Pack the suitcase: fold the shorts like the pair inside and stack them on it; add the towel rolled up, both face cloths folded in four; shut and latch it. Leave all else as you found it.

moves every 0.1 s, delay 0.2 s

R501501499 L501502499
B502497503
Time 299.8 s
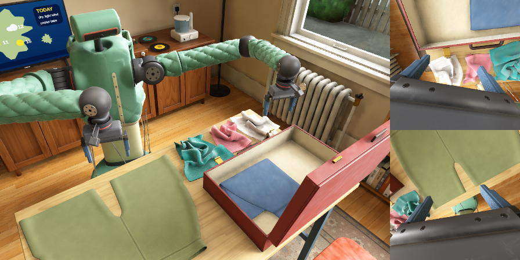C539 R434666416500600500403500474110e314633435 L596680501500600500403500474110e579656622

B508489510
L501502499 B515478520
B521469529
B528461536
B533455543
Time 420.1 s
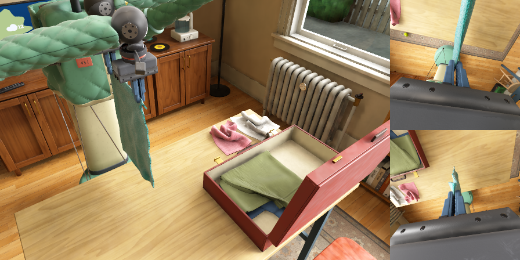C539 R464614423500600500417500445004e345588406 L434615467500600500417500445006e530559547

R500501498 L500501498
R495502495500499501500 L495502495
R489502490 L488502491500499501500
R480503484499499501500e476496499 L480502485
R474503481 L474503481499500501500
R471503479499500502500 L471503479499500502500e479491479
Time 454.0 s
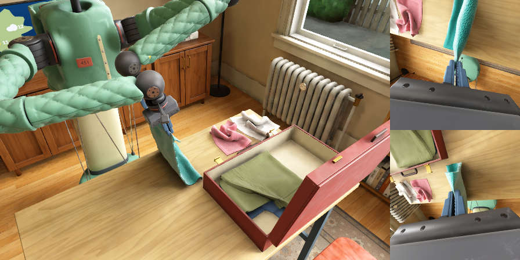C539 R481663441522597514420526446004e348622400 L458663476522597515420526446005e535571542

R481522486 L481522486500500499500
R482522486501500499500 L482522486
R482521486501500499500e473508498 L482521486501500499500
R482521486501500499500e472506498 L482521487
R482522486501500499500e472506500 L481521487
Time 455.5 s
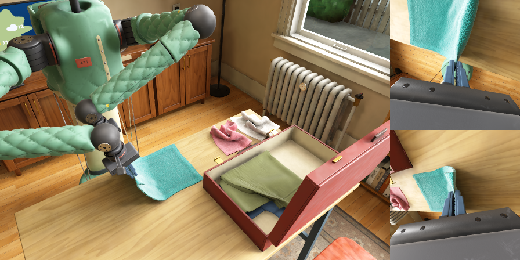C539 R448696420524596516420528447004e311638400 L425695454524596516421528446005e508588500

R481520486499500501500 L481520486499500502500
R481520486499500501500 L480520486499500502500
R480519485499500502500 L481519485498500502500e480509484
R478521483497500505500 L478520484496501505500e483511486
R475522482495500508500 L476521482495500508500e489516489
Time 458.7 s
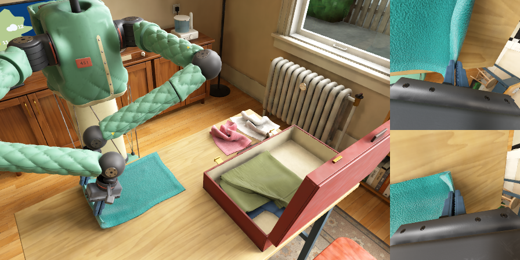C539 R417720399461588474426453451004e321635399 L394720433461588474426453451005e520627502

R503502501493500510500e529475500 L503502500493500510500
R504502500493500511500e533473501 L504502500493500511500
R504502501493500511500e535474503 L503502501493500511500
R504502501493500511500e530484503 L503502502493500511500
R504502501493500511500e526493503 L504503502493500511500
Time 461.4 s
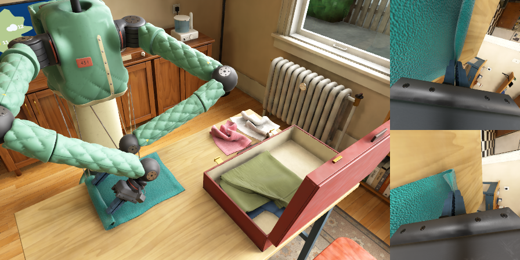C539 R426727404433559455452419467003e364625404 L403727439433559455451419467005e539656528

R504505502 L504506502
R503505502 L504504501
L502503500
hold
hold
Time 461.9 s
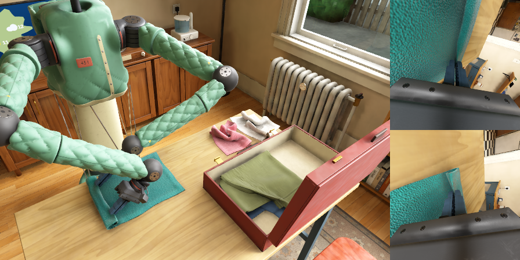C539 R427729406433558454452419467003e366627404 L405729440433559455451419467005e540656529

L501501499
R501501499500500501510 L501501499500500500507
R502500499501500500508 L502499500
R504498500501501500513 L504497501500501500516e503495503
R506495502501501499500 L506494502500501499500e504487502
R508493504502500497510 L508493504501500498500e505484503
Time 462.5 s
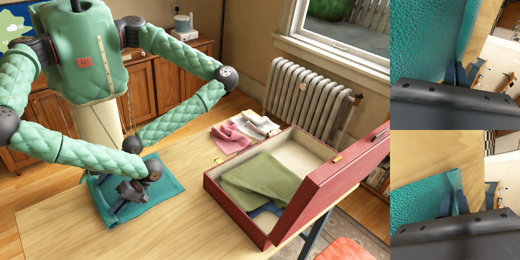C539 R428729406433559455451419467013e366627404 L405728440433559455451419467018e541655530

R508492505503500496500 L509492505503500496500e505480502
R509492505503500495500 L509493505504500495504e503480500
R507492503504500494500 L506493503504500494500e501477496
R505492502505500493504 L504493501505500493500e498476492
R501493499506500492500 L501492499506500492500e494473487
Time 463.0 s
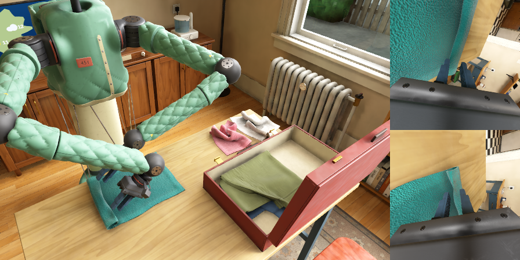C539 R432724408437565458446424464023e363624403 L409724443437565458446424464025e542643529

R499493498507500491500 L500492498507500490504
R496493497507500490500 L497492497507500490500
R495492496507500489504 L495492496507500489500
R494492494507500490500 L494492495508500489500e478465473
R494492494507500490500 L494492494508500490505
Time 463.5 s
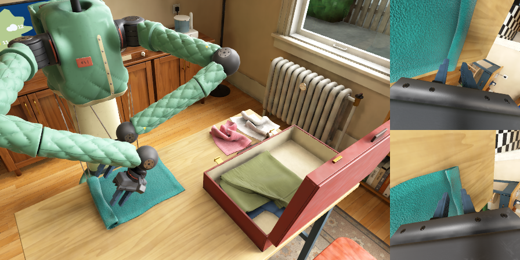C539 R431719408449579466434439455031e349621400 L409719443449579466434438456029e536628519

R493494494507501490500 L494493494507500490500
R494495494507501490504 L494495494507500490500
R494498495507500490500 L494497494507500489500
R494499495508500489503 L494498495507500489505
R494501495508500488500 L494500495508500489500e469475476
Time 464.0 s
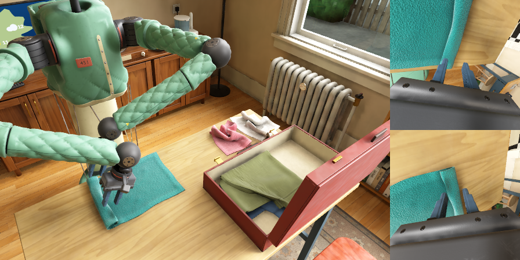C539 R427714405466591478424459449035e330621399 L404714440466591477424459449034e523614506

R495502495508500488500 L495501495509500488500
R495502495509500488500 L495502495509500487500
R495501495509500487505 L494501494508500487505
R494502495508500487500 L494501494508500487500
R493502495508500488500 L494501495508500488500
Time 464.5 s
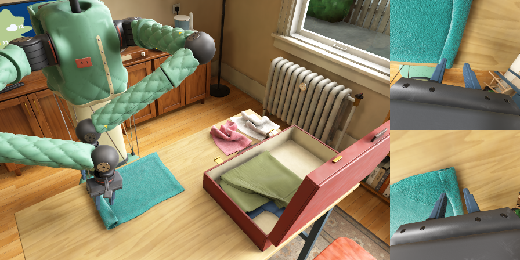C539 R423714402488599493418486445043e310626400 L400714437488599492418486445044e505605493

R495501495507500490500e467503506 L495501496507500490500e466488482
R497501496505500493500 L497501496505500493500e472490486
R499502498503500496500 L499501498503500496500
hold
hold
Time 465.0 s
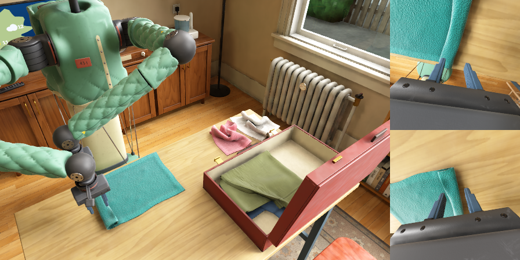C539 R420714400507600505417508445043e297629402 L397714435507600504417508445044e492602485

hold
R502504501500500501504 L502504501500501500503
R504507502500500501507 L504507502500501500507
R507511504 L507511503
R508514505500500500505 L508513504500499501504
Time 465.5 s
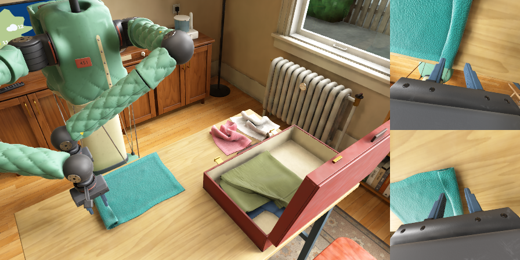C539 R420715401507600505417508445043e298629402 L397715435507600505417509445044e492602485

R508515505 L507514504
R507514504500500500504 L507515503500500500503
R505514502 L505515502
R503515501 L504514502e497501498
R503516501 L503515501e495501497
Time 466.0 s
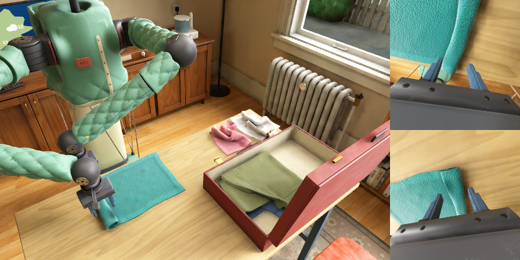C539 R424721403507600505417508445058e302633401 L401721437507600505417509445058e494607485

R503516501 L503516501
R503516500 L502517500
R502516500 L501516500
R501513500 L501513500
R501509500 L501509500
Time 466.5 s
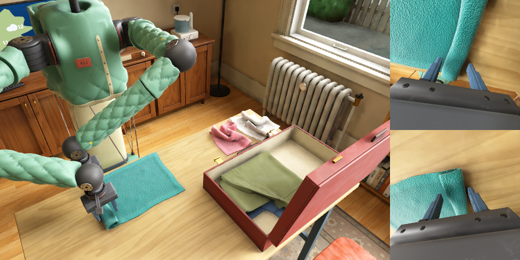C539 R424729404507600505417508445058e304637401 L402729438507600505417509445058e494611484

R501506500 L501506500
hold
hold
hold
R500501499500500500493 L500501499500500500493
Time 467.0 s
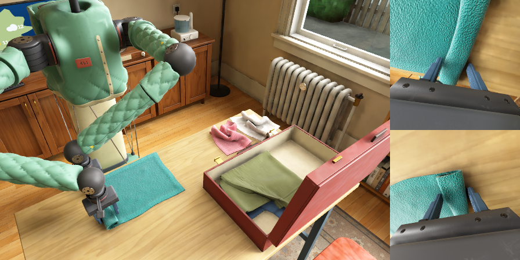C539 R424732404507600505417508445058e304638401 L402732438507600505417508445058e493613484

R499502498500500500485 L499501498500500500486
R499502498 L499502498
R499502498500500500490 L499502498500500500480
R499502498500500500490 L499502498
R499502498500500500494 L499501498500500500490
R499502498 L499501498500500500490
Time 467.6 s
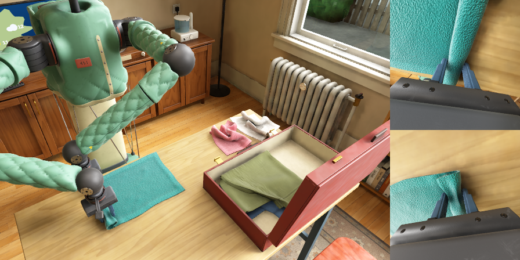C539 R423732403507600505417509445033e303638401 L400732437507600505417509445036e492613483

R499501498499500500490 L499502498500500500494
R499501498 L498502498
R499502498500500500497
L500501499
hold
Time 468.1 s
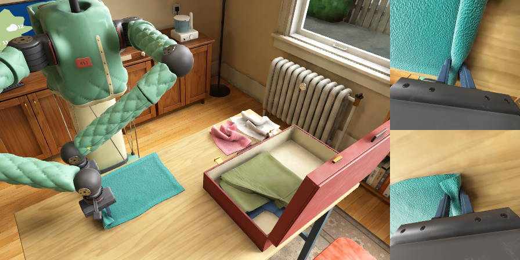C539 R422732402507600504417508445021e302638402 L399732436508600505417509445020e491613483

hold
hold
L501502500500500501503
hold
L501501499
L501501499500500500497
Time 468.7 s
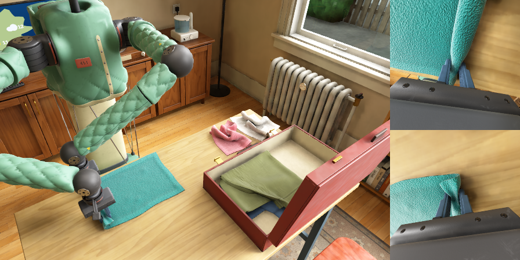C539 R422732402507600504417509445021e301638402 L399733436507600505417508445023e491614483

hold
hold
R501502499500500501490 L501501500500500500490
R500502499500500502490 L500501500499499501490
R501501499497500506490e505490498 L500501499496499505500e507496504
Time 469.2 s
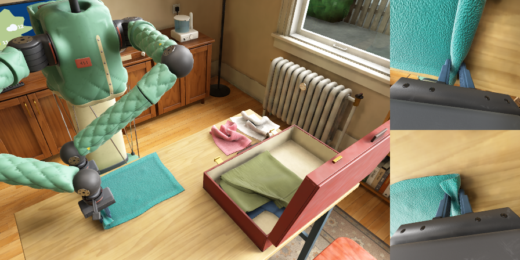C539 R422733402507600504417508445021e302638402 L399732436507600505417509445012e491614483

R501499499494500510500 L501500499494500510500
R503498500492500511500 L504498501493500511500
R504498501492500511500 L504498502493500511500e522499514
R503498501492500511500 L502497501492500512503
R503498501492500511500 L501498501492500512500
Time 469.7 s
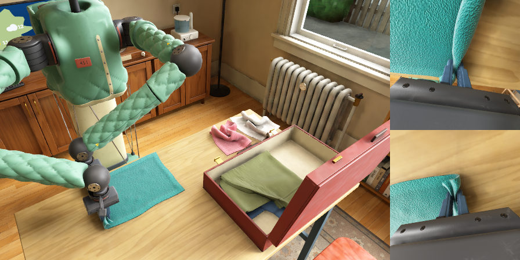C539 R422731402491599494417489445011e312634400 L400731436492599494418490444011e502615489

R502498501492500512500 L502498501492500511497
R503498501493500512503 L503499501493500511500
R504498500493500511500 L504499501493500512500
R503499501492500512500e527488500 L504499501492500512500
R503499502492500512500 L503499501492500511500
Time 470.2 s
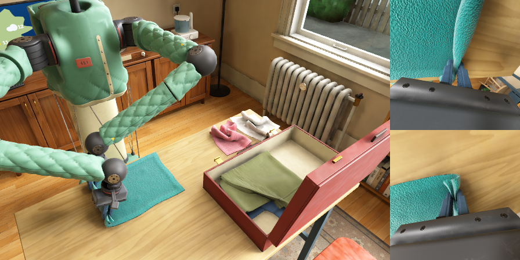C539 R423730403471594481422465448013e327630399 L400730437471594480423465448012e516622499

R503499502493500512497 L503499501492500511500e519514518
R504499501493500511500 L503499501493500512500
R504499501492500511493 L503498501493500512500
R504499501492500511500 L503499502492500511500
R504499501492500512505 L504500502492500511500
